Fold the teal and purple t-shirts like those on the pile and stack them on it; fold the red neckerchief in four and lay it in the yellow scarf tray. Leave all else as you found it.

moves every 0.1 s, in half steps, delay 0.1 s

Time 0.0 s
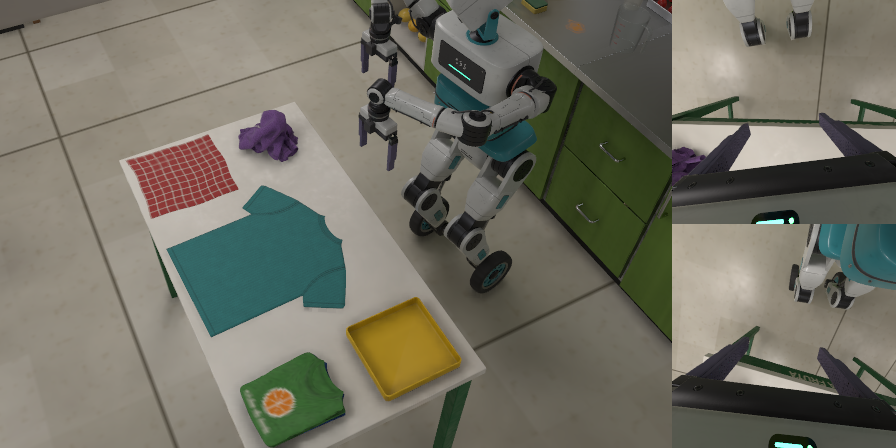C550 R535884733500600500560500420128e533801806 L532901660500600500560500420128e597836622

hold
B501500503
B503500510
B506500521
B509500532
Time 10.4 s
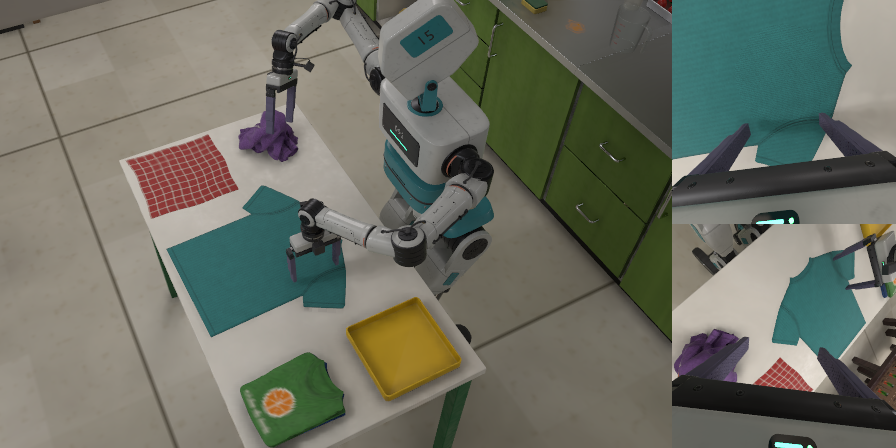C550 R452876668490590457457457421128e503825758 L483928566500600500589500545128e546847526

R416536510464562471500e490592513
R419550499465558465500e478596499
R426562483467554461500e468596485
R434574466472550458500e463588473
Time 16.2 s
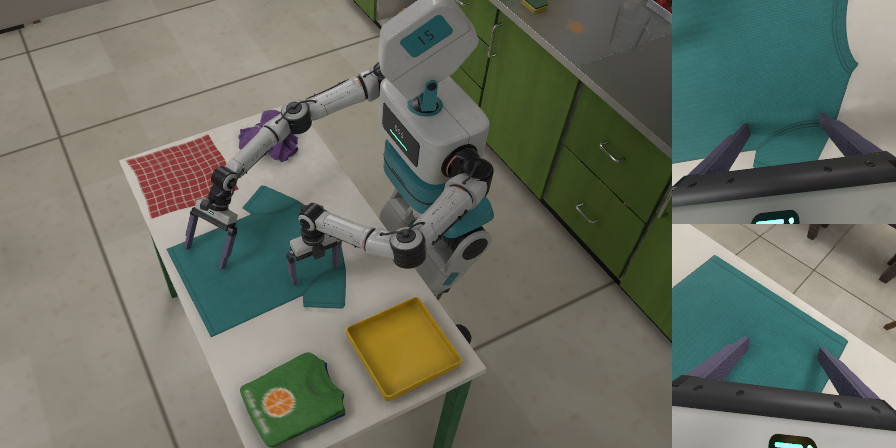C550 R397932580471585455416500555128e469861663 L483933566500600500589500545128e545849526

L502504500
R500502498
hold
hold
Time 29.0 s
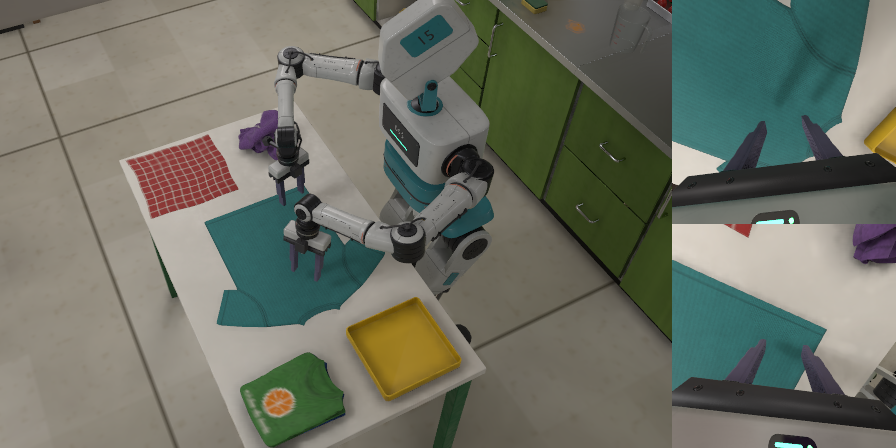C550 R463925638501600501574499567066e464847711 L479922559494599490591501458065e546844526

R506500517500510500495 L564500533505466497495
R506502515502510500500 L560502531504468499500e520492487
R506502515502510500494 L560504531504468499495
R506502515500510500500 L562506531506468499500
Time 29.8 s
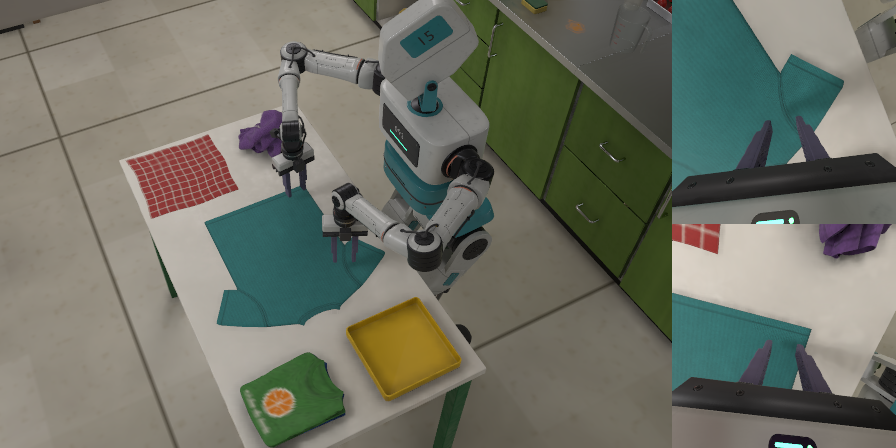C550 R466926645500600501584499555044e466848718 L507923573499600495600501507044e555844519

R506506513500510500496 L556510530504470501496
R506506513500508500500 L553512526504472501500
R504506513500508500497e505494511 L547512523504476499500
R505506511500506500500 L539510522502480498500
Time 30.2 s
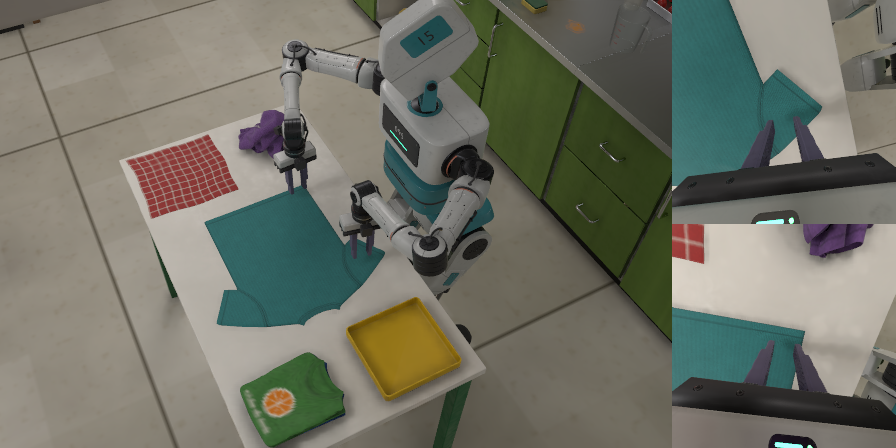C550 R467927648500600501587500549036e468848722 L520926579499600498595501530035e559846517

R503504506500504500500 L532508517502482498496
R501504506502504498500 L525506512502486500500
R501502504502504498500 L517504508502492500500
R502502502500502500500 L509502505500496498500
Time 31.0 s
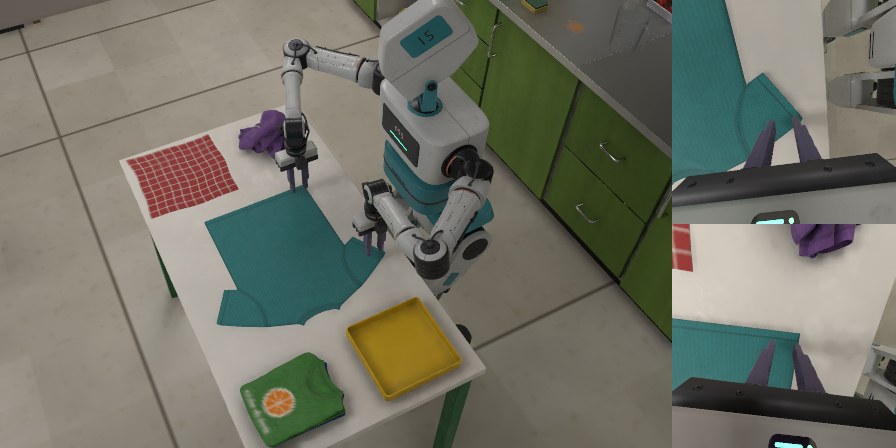C550 R468928650500600501590499544033e468848723 L528928584500600500589500545031e559848517

R502510502 L508512503e500500498
R505520507 L513524506
R507526507498500500500 L513528506
R505524507 L513526506502500500500
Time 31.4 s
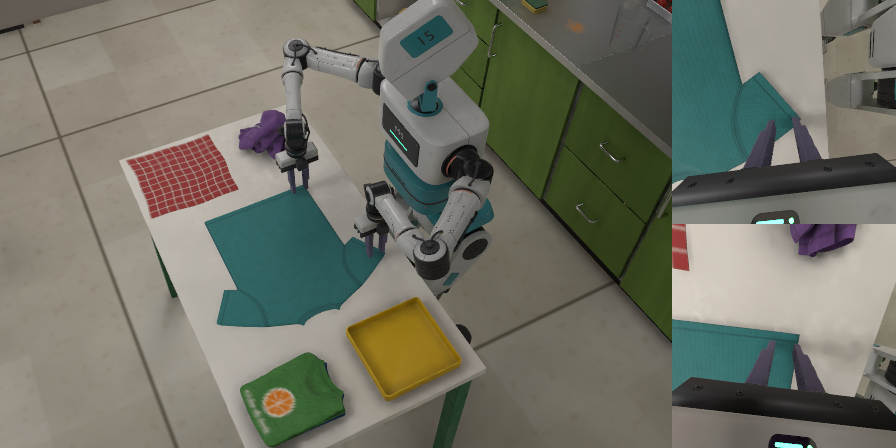C550 R469930651501600501590499544033e468849724 L530930584500600500590500545031e559849517

R503514505 L510516503
R500504500500500502500
R500500500500500502497
R500500500500500500496
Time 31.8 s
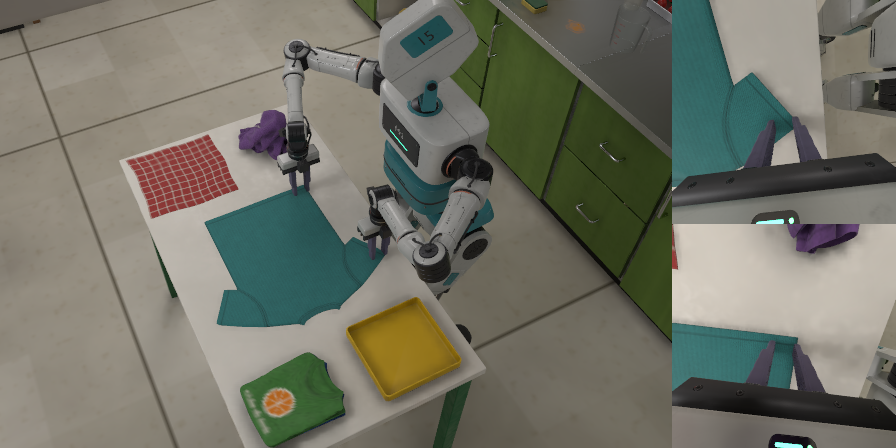C550 R469934652500600500590500544033e469850725 L532934585500600501590500545031e560851516

R500500500500500500509
hold
hold
hold
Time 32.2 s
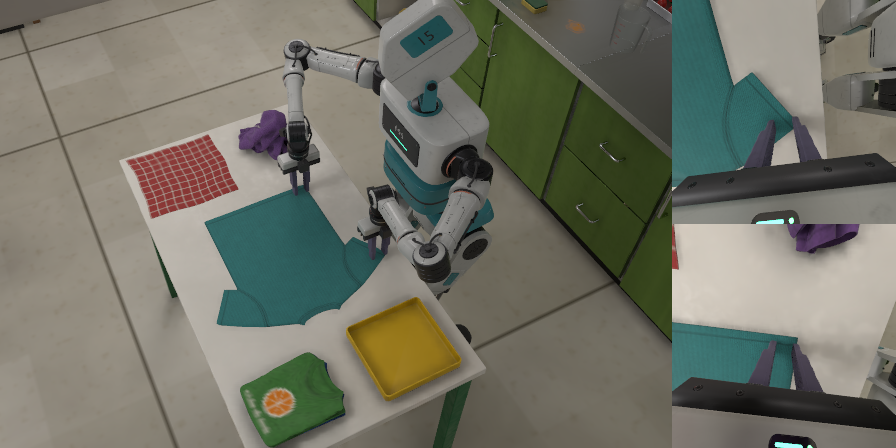C550 R470934652500600500590500544029e469850725 L532934585500600501590500545031e560851516

hold
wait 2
R500502500
R500504500 L500502500498500500500
R498506500500498498500 L500504500
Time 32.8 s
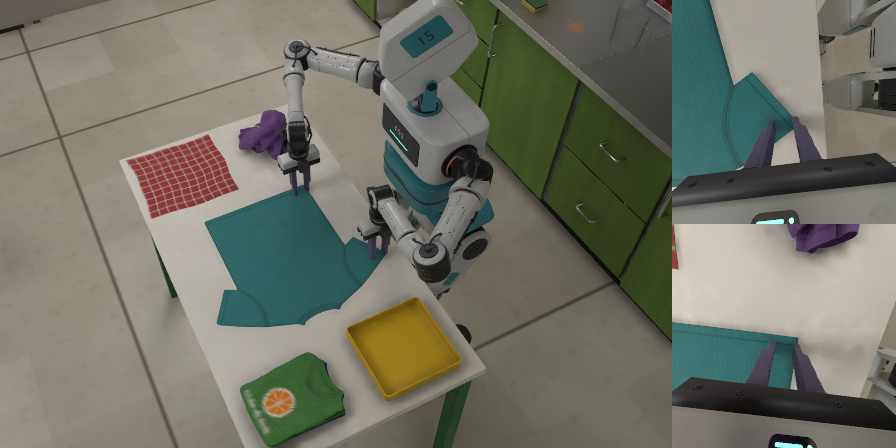C550 R470934652500600500590500544032e469850725 L532934585500600500590500545031e560851516

R498506500
R500506500500500500500
hold
L502504500
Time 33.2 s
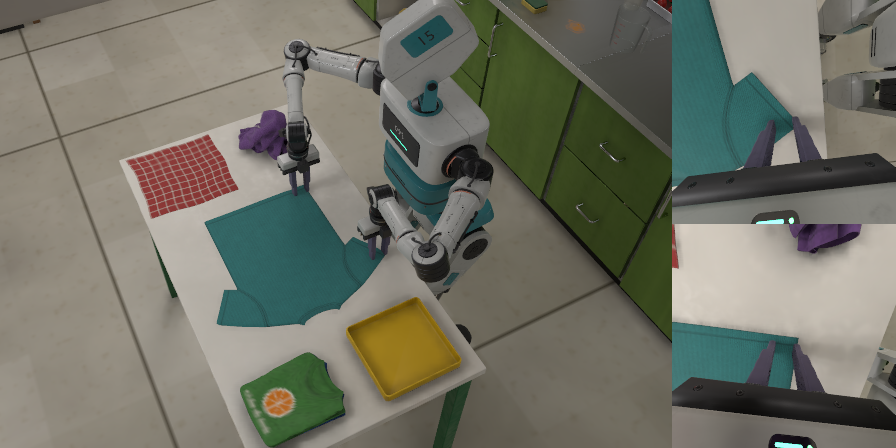C550 R469934652500600500589500545032e469850725 L532934585500600500590500544031e559851517

hold
R500504500500500498495 L500504500500500500496
R498504500 L498504498
R496506499500500500490 L496504497500500500490
R496504497
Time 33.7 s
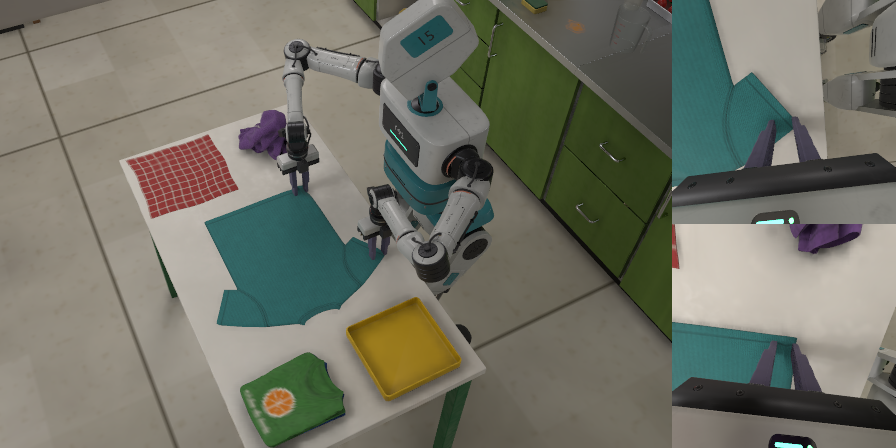C550 R469934651500600500589500545022e469850725 L532934585500600500590501544022e559851517

R496504499500500498495 L496502497500500500495
R496506497 L494502497
R496506497500500500495 L492504497500500500495
L494504497
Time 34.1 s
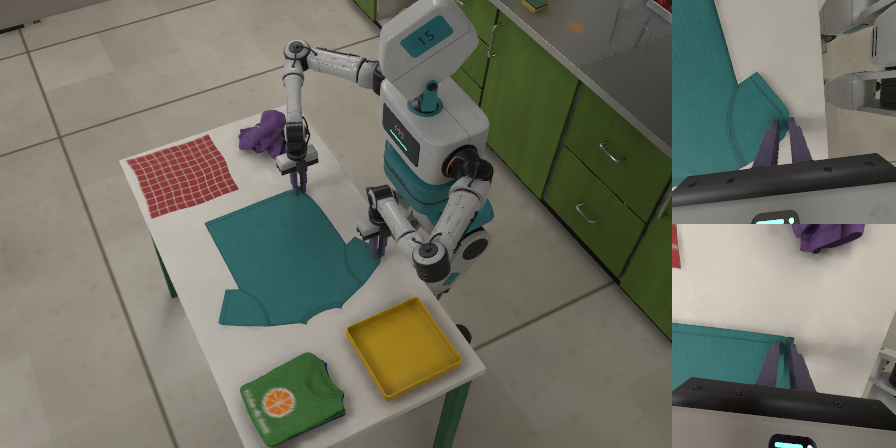C550 R468934651500600500589500545012e469850724 L531934585500600500590500544012e559851517

R494504499500500500494 L493504495500500500494
R490504497500500500494 L491504495500498500494
R492506497 L491504495
R496506497
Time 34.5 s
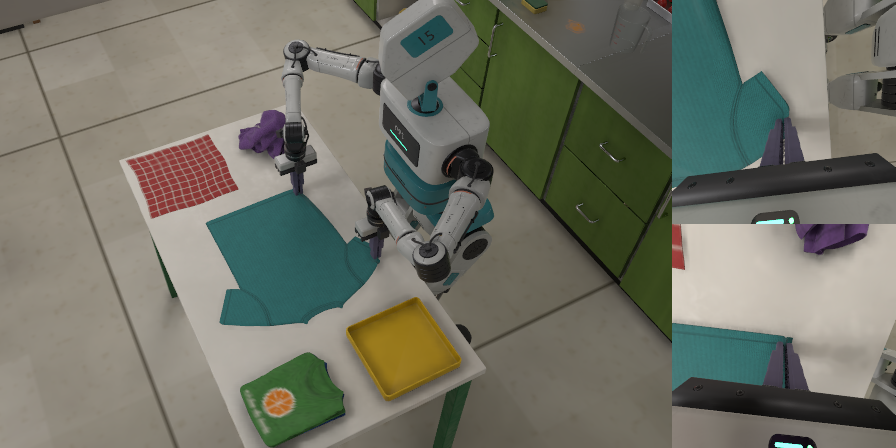C550 R467934650500600500589500545005e468850724 L530934584500600500589500545003e560851517

hold
hold
R498502500503500496500 L496492497
R496496497 L492480497500500498500
R494490497503500494500 L487466494
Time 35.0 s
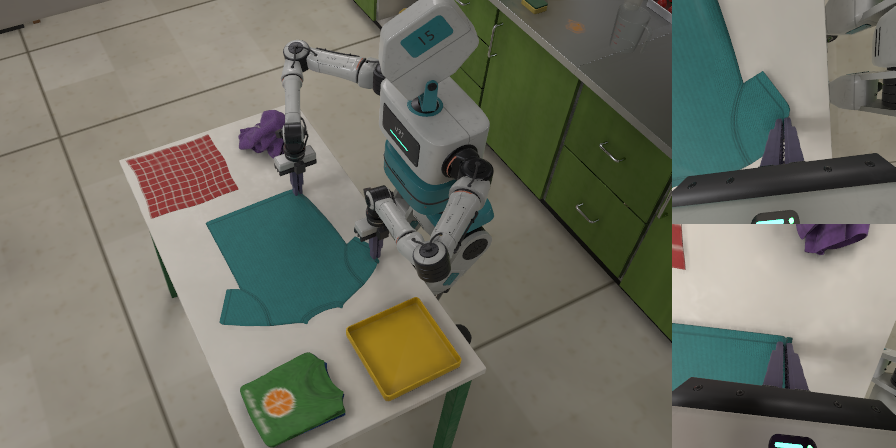C550 R467934650501600500589499545005e468850723 L529933584500600500589500545003e560851517

R494484497503500492500 L481454491500502498500
R492480497505502493500 L475448488502500498500
R491478495505500493500 L470446486503500496500
R489480494505500491500 L462446481501500496500
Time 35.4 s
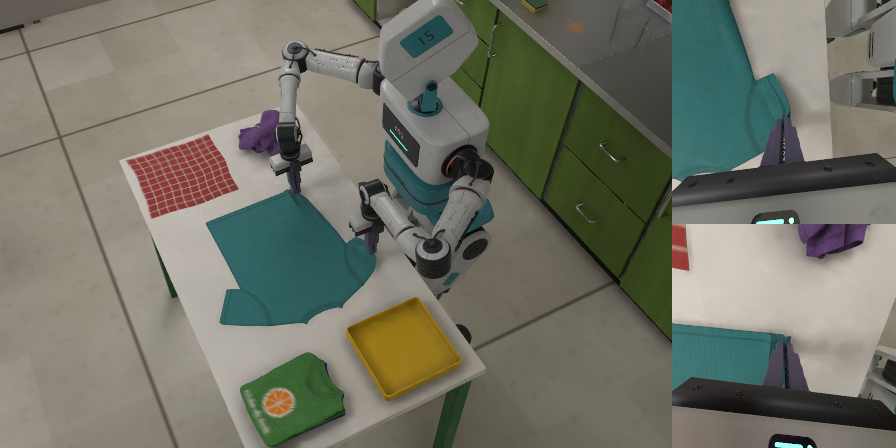C550 R466931650506600503589493544005e467849721 L525924582501600501590498544003e561846516

R487482494505500491500 L459450478501500496500
R485482494505500491500 L455456477
R485484492505500491500 L449460475502500498500e488476510
R485486492503500492500 L445466472501500496500
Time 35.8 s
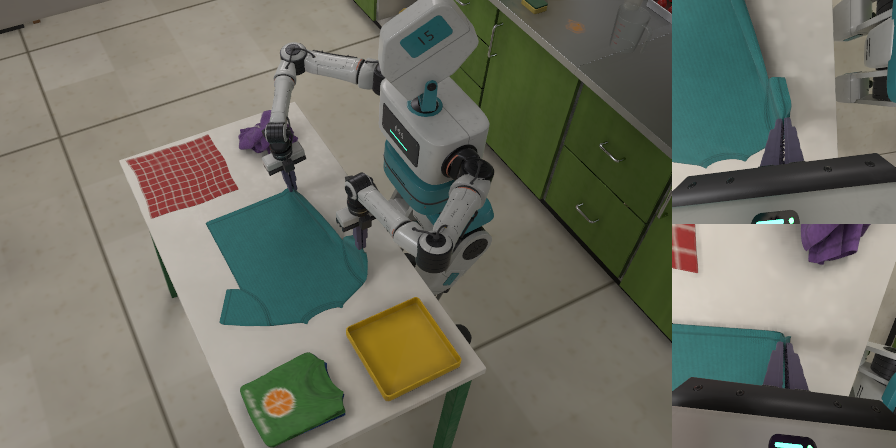C550 R463926648513599507589485544005e466848717 L516913577504600502590496544003e560841517

R483488492503500492500 L443470472501500496500
R481490491505500491500 L441476472
R483494490505500491500 L440484469500500498500
R485496492505500493500 L444490470500500498500
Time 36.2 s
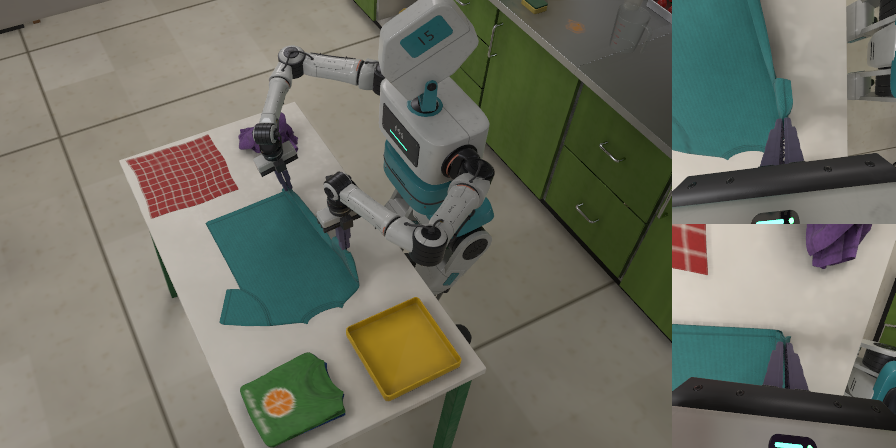C550 R459923646520598510587478543005e464847712 L504906571507600503589493544003e556838520

R485498494503500494500 L449496475
R489500494503500494500 L462500481500500500500
R493500495 L473502488
R496500497 L487502494500500500500
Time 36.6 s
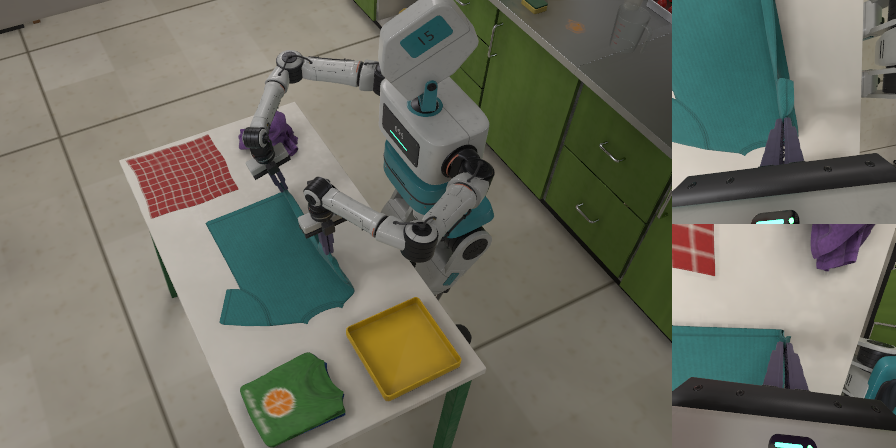C550 R456923645525596513586472543005e463848707 L493905566509600504589491544003e551838523

R498500500500500500500
L500500500
hold
hold
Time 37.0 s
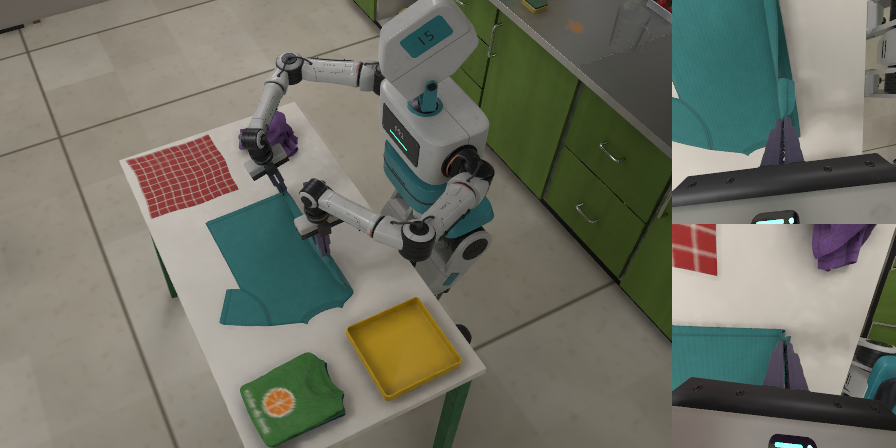C550 R455923644526596513586471543005e463848706 L491905565509600504589490544003e550838523

hold
hold
hold
R498498500500500498500 L491500493502500500500
R496496499501500496500 L480502487
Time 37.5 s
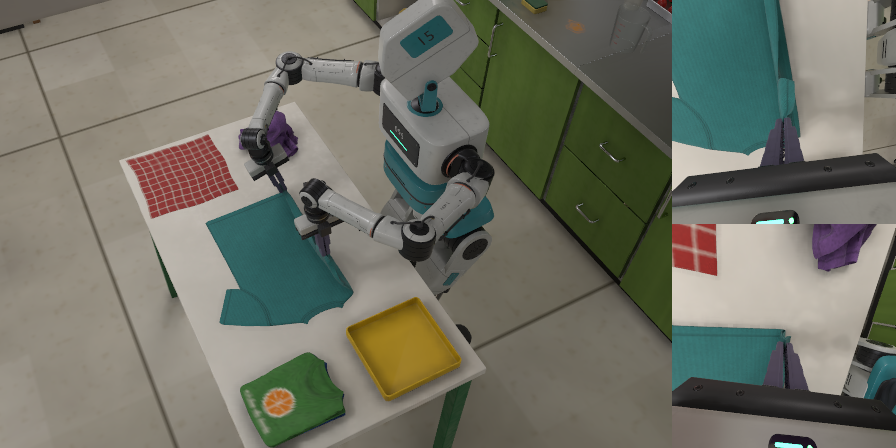C550 R455923644526596513586471543005e463848706 L491905565509600504589491544003e550838523

R492500497503500492500 L468508483502498498500
R489504494505500491500 L459512478501498496500
R485506492506500489500 L453518475501500496500
R485508492506500489500 L451526475503500496500
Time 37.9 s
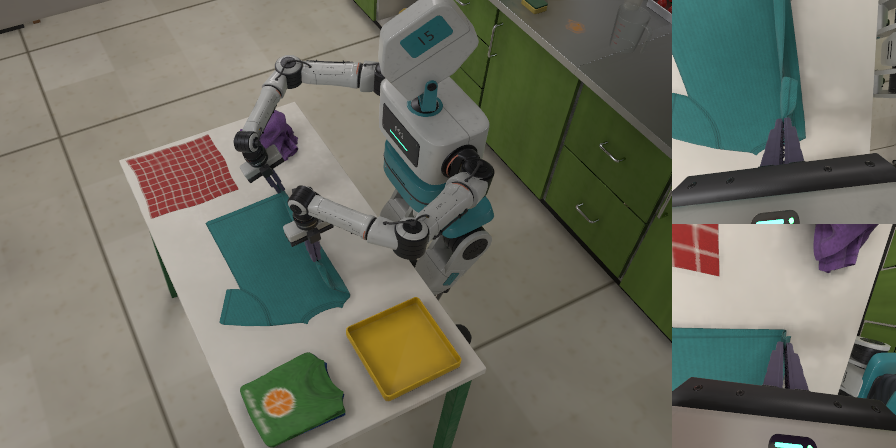C550 R453923644531594516584465542004e463849702 L483907561511599505589488545003e546840526

R485510494506500489500 L453532477503500496500
R487512494505500491500 L457534478
R487512494506500489500 L460538480500500498500
R489514494508500489500 L462542481503500496500
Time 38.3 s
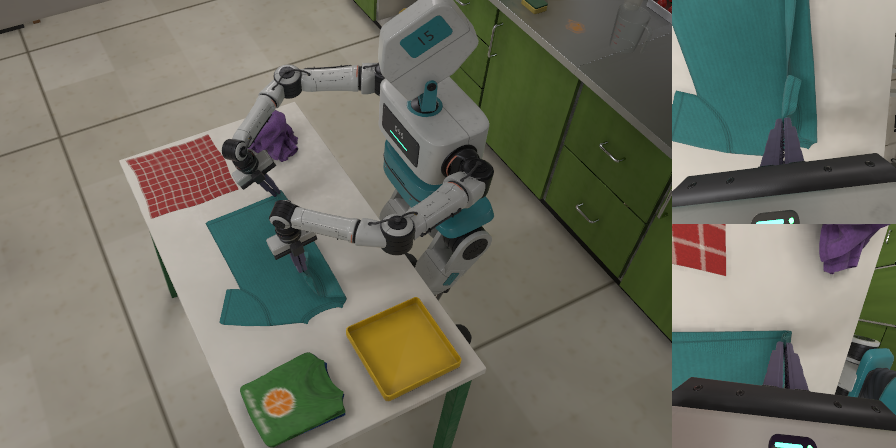C550 R450925642540590519580456540004e462851693 L473914556514599507588484544003e538844533

R489516494508500489500 L466546483503500496500
R491516495506500489500 L472548486501500496500
R494516497506498489500 L477546489501500496500
R494514497506498489500 L483544492
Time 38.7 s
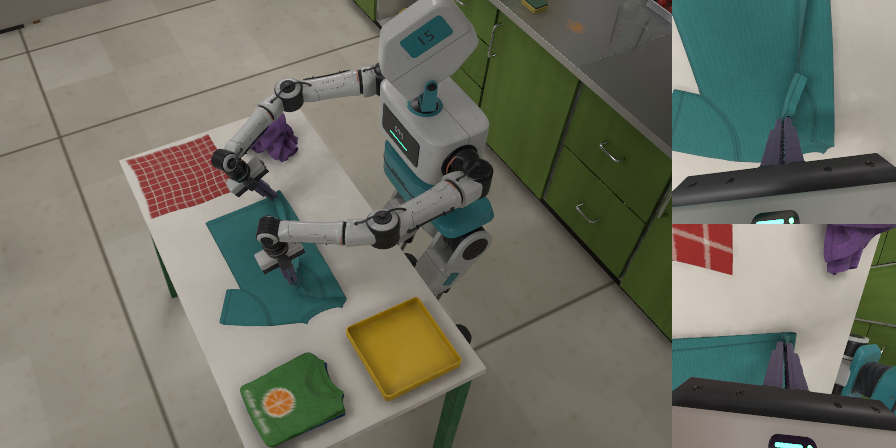C550 R448929641548584523576446538004e463856682 L467924552518598510587479544003e530850542

R496512497505500493500 L489534494500500498500
R498508498505500497500 L493524495
R500504500502500498500 L496512499
hold
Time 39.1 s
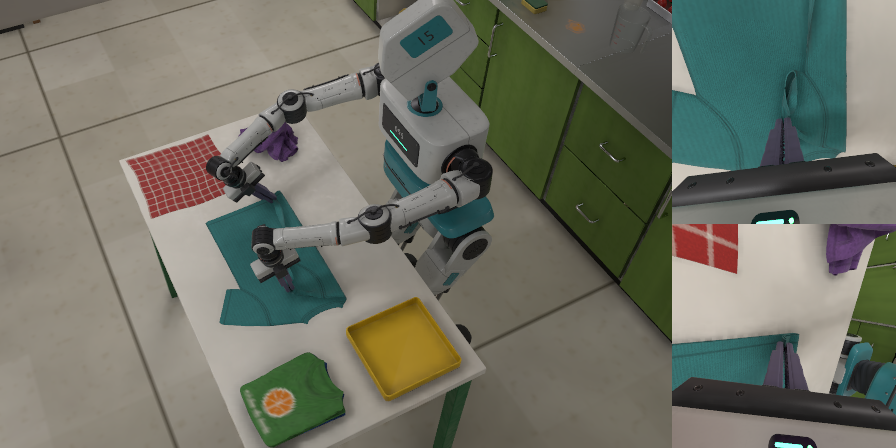C550 R447931641553581526572441536004e465859673 L465931551520597510587478544003e526855551

hold
hold
hold
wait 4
R498498500497500504526 L500500500500502498527
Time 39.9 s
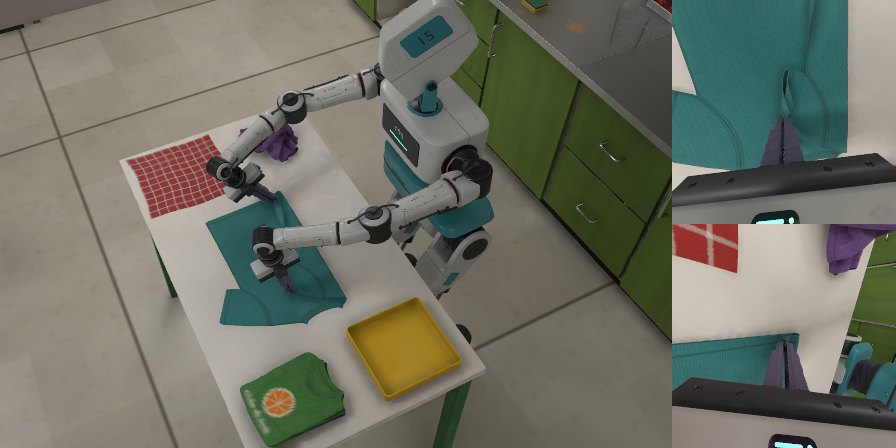C550 R447931641553581526572441536004e466860673 L464931551519598510587478544003e526855551

R498496500494500511540 L500498500500502500540
R496492499492500517500 L496498499499500504540
R494490497489500523540 L493498495497500506540
R489494494486500524540 L489498494497500508539
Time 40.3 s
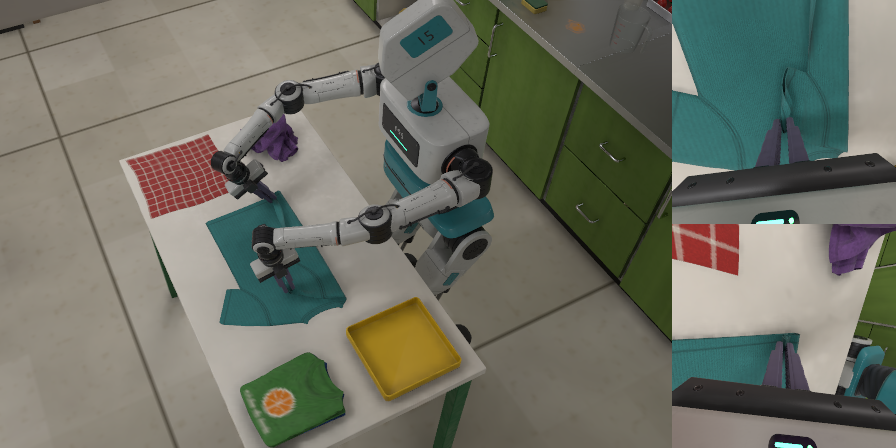C550 R447930640544587523578450539017e463856680 L464930551518598509588479543022e526855550

R485498492486500524522 L485498492495500509500
R477502489486500524500 L478498487494500511500
R470502484486500526500 L470500486494500515500
R466504483486500526500e500480530 L466500483492500517500
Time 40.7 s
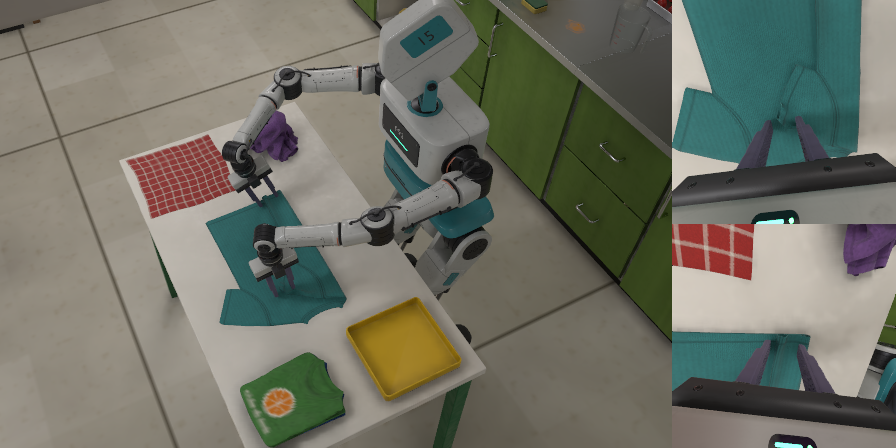C550 R442929638526596513586471543050e462852692 L460930549511599506589488544043e527854548

R466502483484500526500e499482532 L466496483492500515500
R468492483486500524500e502488531 L468490483492500515500
R472482486489500521500 L473482488494500513500
R479470489492500515500 L485472492497500508500
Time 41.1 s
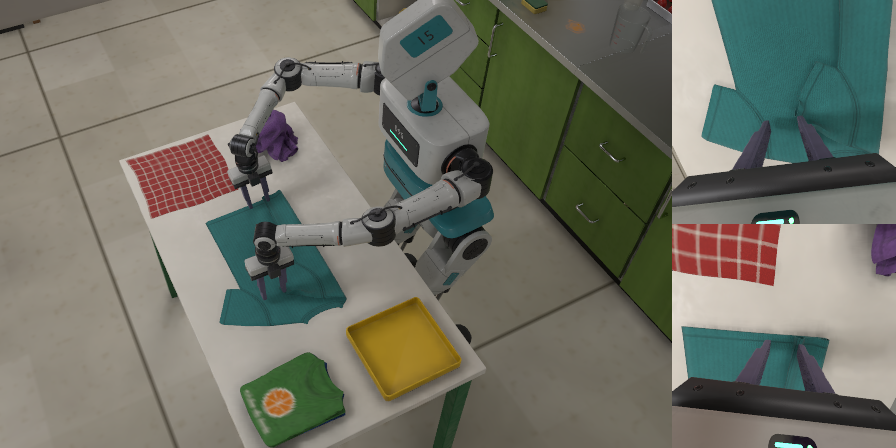C550 R435929635507600503589492545050e462849699 L453928545499600499590501544050e528853546

R489462494495500509500 L496460497
R494458497497500506500 L506456503503500496500
R498460500 L509460505503500494500
R500478502 L507478505503500494500
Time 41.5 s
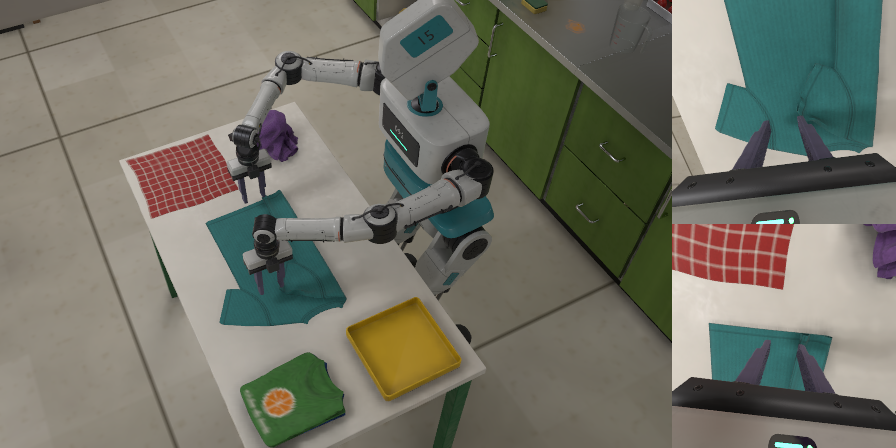C550 R433920633500600500589500545050e463845702 L452920545499600500590501544050e528849545

R500494500
L500500500500500500500
hold
R502500500
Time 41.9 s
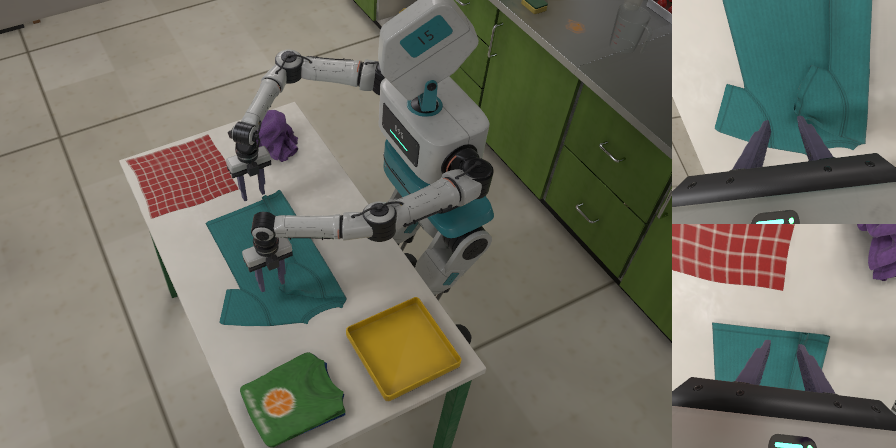C550 R433918633500600500589500545050e463844702 L453918545500600500590500544050e528847546

R498502498 L500502498
R488508484 L511508481
R478516469 L521516463
R471524460500502500500 L527528453
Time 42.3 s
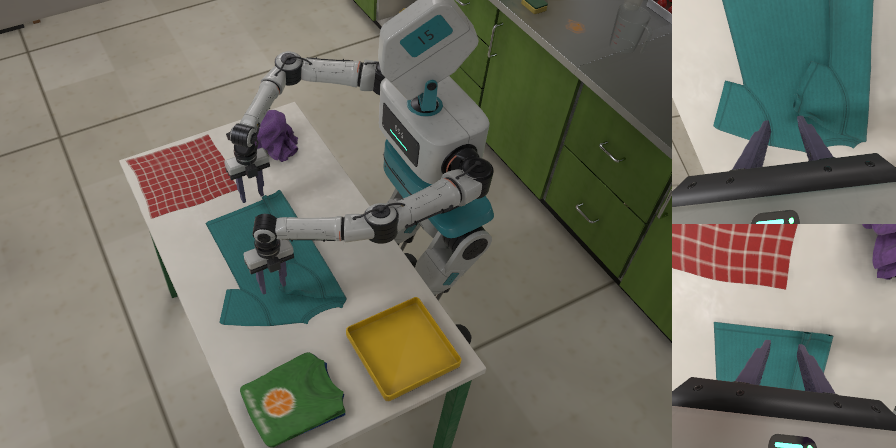C550 R431920631500600500589500545050e462844700 L454919543500600500590500544050e529848545

R469534459 L526536455
R476542468 L519542466
R486544482 L513546478
R493542493 L505544491
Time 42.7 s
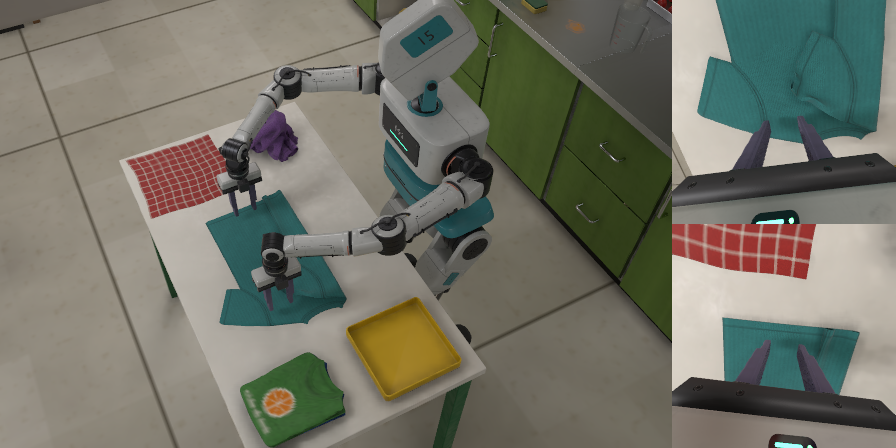C550 R426927624501600500590499544050e462849689 L459927534500600500590500544050e534851538

R496538497 L503538496498498500500
R498522500 L500522500
L500506500500500500500
hold
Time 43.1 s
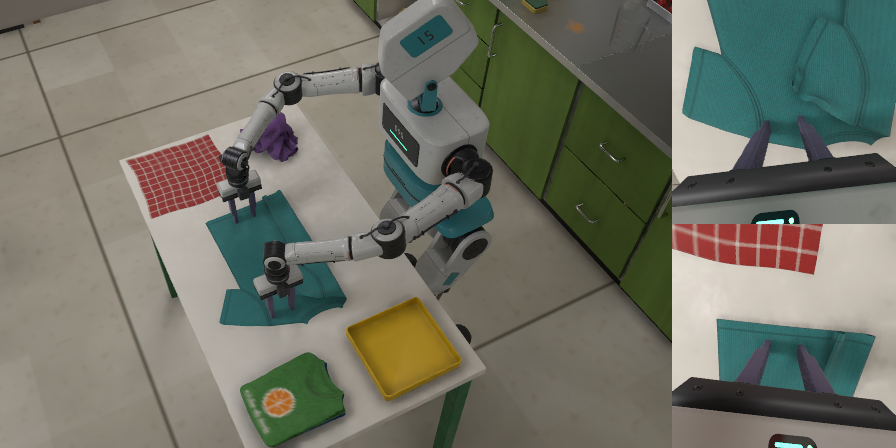C550 R425934623500600500590500544050e462852686 L460934533500600500589500545050e534855538

hold
hold
R500502500 L500502500
R500504500
hold
R500504500 L500504500
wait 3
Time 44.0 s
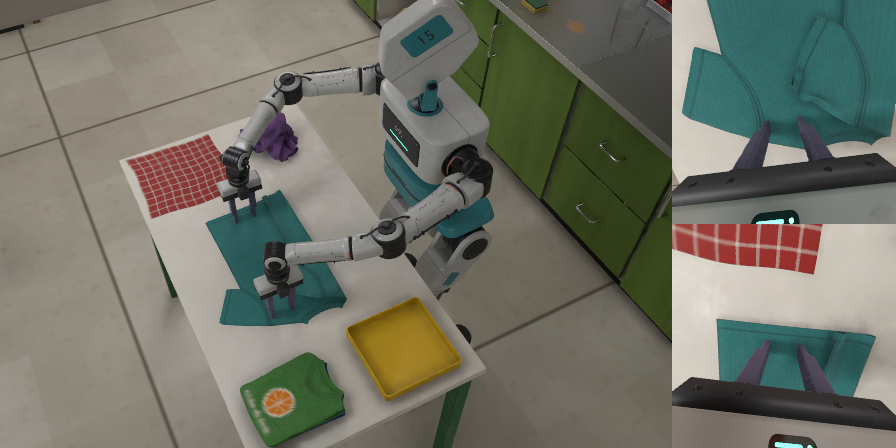C550 R425934623500600500590500544050e462852687 L460934533500600500589500545050e534855538

R506504503 L504504503
R511506506502500500500 L511504506
R521504511502498498500 L521504511
R534504517 L532504515
R541506522 L540504520
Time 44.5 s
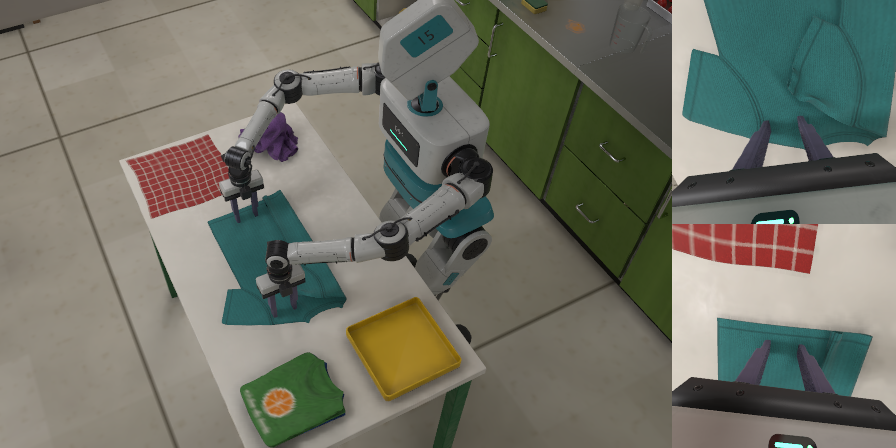C550 R427934624500600500589500545050e462852689 L462934534500600500589500545050e536854535

R543504524 L543504522
R545504525 L546504521
R545506523 L548504521
R545506523 L547504523
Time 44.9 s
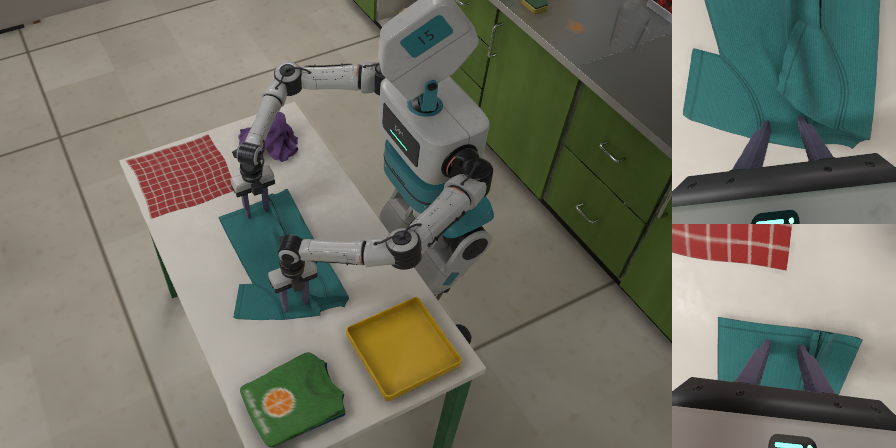C550 R436934629500600500589500545050e462851697 L471934539499600499589501545050e544853527

R547504525 L545504523
R547504525 L546506521
R545506525 L545506523
R543506522 L545504523
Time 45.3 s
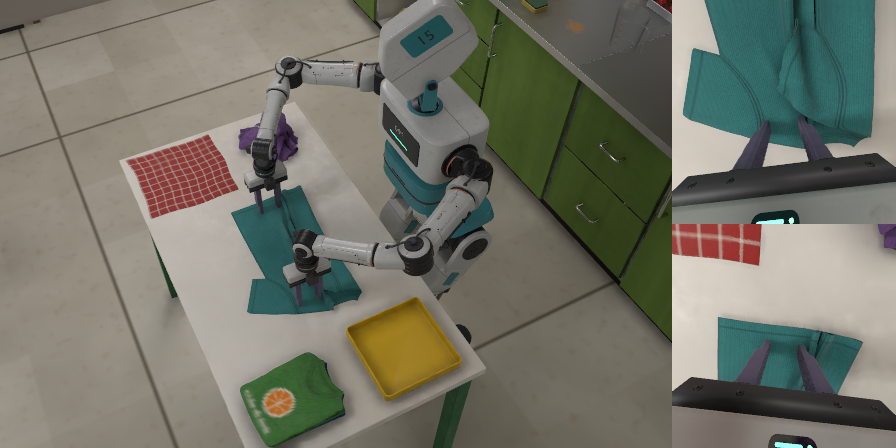C550 R446934633500600500589500545050e463850704 L480934544499600499589501545050e551852522

R543504522 L544504520
R538504519 L536504517
R528506516 L529504512
R517506510 L517504506
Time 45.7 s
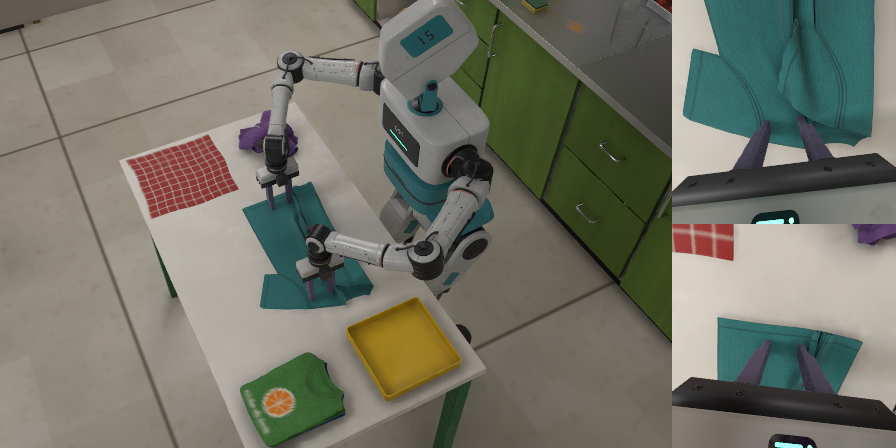C550 R454934637500600500589500545050e464850710 L489934548499600500589501545050e556851518

R509506505 L508504503
hold
hold
hold
R504494503 L502492500
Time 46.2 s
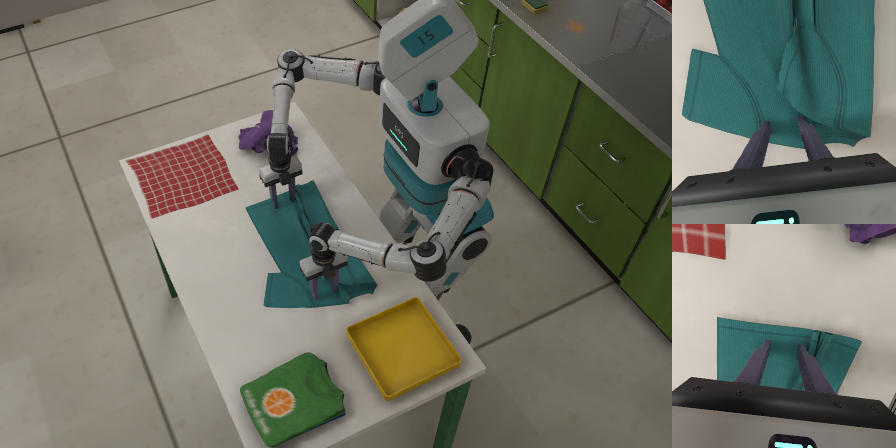C550 R456934638500600500589500545050e464850711 L491934549500600500589500545050e558851518

R502482502502500498497 L502480500500500498497
R496474499500502500496 L494474499
R490472497 L480474497500500500493
R473478492 L452478493
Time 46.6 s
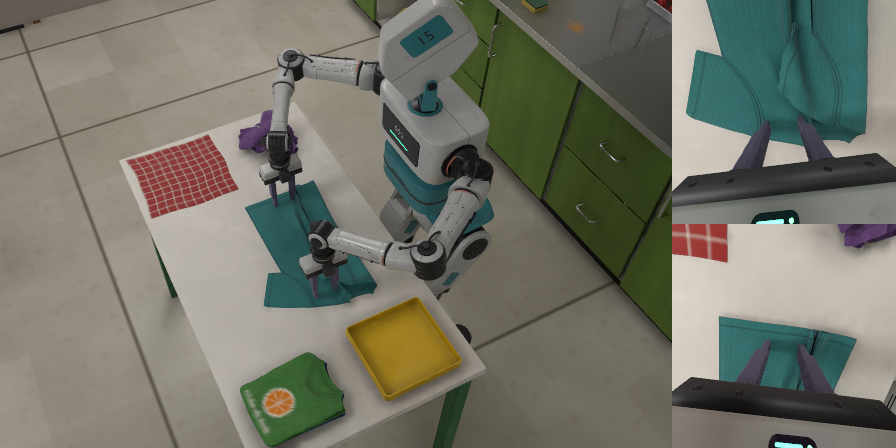C550 R456931639500600501590499544046e464849711 L491931549501600500589500545050e557850518

R456486486500500500494 L427486490500500498496
R448494485 L413494488
R448496485500500500497 L413498488500500500497
R453500487 L421500489
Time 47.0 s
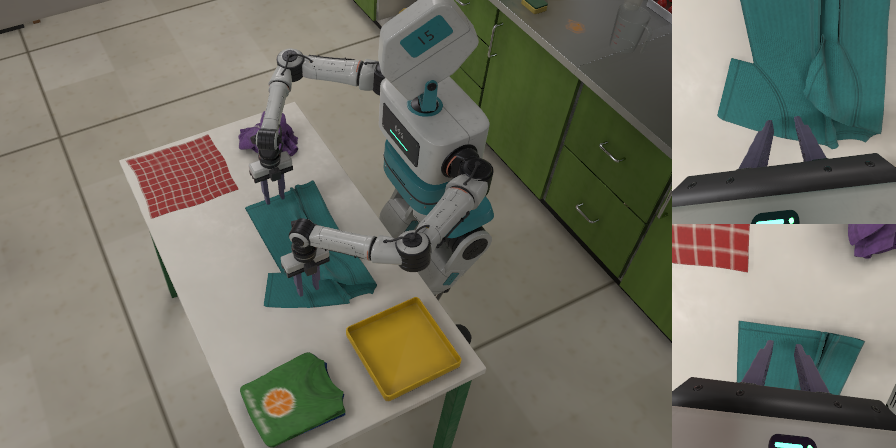C550 R448927636501600501590499544040e463848708 L476927547502600500589498545039e546850525

R457504488500500500497 L427502490499500504497
R461506488 L433506491
R465508489 L439510489
R471508492 L453510491
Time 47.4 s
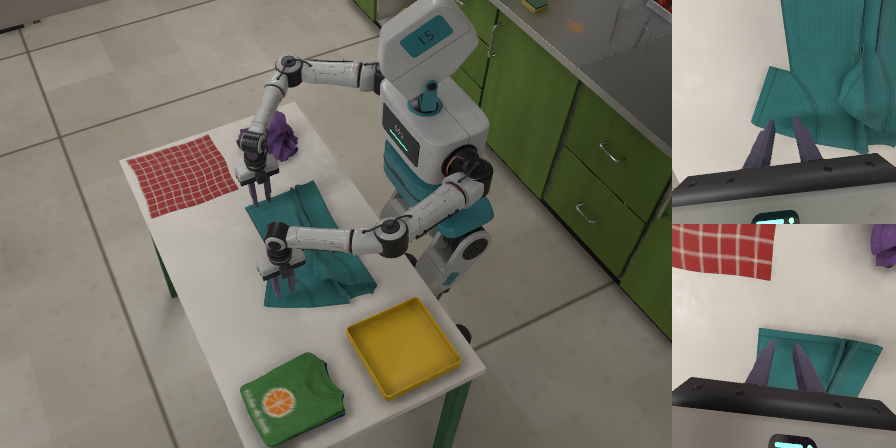C550 R438928634502600501590498544034e463849703 L460927545501600501589498545033e534852538

R480508495 L466508495
R490504497 L482504497
hold
L498500498
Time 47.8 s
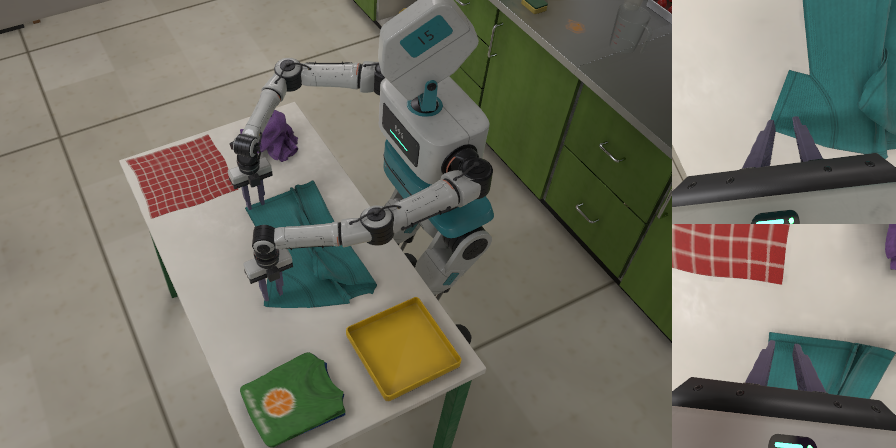C550 R433929632501600501590499544034e462850700 L453929544501600501589499545033e527854548

hold
hold
R496510499500498502500 L498510498
R494520499 L497520494498500500500
